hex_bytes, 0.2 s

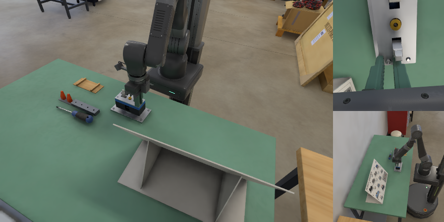R -82 521 551, 0 100 -1, 42 1 91, 13. Base. Camera 612, 5 71 70, 100 -7 0

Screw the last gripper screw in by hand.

8017F58017FD7F8535FFF800800800
